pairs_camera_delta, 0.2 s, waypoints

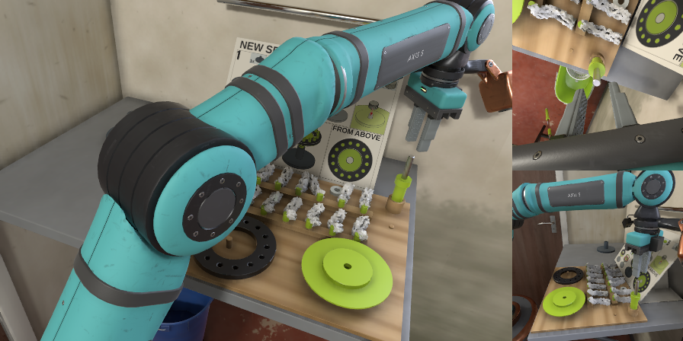R 318 -60 768, -7 82 56, -21 -56 80, 30. Camera 545, 7 -83 -56

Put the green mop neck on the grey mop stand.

position x=-1 y=+5 z=+3 rotation rx=+0.0 ry=-0.1 rz=+0.1
